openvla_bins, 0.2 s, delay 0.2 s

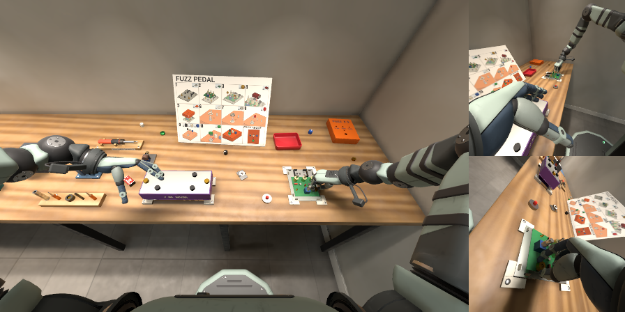R 315 125 683, 0 61 79, -87 -40 31, 0, tips 4 32 104, 22 48 105, 6 38 59, -8 35 52. L -239 84 468, 51 84 17, -74 53 -41, 81, tips 13 10 103, 18 -89 104, 3 -89 105, -11 -90 102. Base. Head 0 52. Camera 644, 0 -62 -78

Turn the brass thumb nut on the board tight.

128 128 128 128 128 128 0 129 127 127 126 129 128 128 128 128 128 128 128 128 128 128 128 128 128 255 128 128 128 128 128 128 128 128 128 128 128 128 128 128 128 128 128
